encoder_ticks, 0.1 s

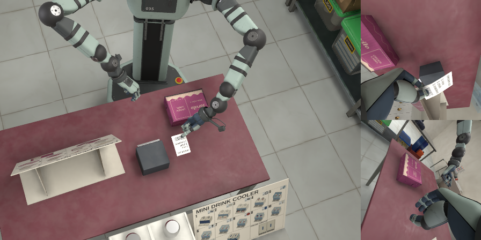R joints 111 44 43 123 18 10 -92, 419 -107 149, 8 -3 -100, 39 92 0, 17, tips 13 24 104, 18 54 105, 4 54 105, -11 56 103. L joints 95 38 56 80 13 -23 112, 623 112 177, 66 -73 -18, 40 14 91, 0, tips 12 -36 104, 14 -44 105, 5 -38 52, -8 -36 47. Torso joints 818. Base. Camera 1373 -98 1876, -43 11 -90, 2 99 11
3309,2553,2543,3451,2257,2158,1003,17,13,24,104,18,54,105,4,54,105,-11,56,103,3127,2478,2688,2955,2201,1783,3320,0,12,-36,104,14,-44,105,5,-38,52,-8,-36,47,818,0,0,2048

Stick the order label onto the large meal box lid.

3309,2552,2543,3451,2257,2159,1004,17,13,24,104,18,54,105,4,54,105,-11,56,103,3127,2479,2688,2955,2201,1783,3320,1,15,-46,101,16,-34,101,5,-38,52,-8,-36,47,818,-1,-1,2089
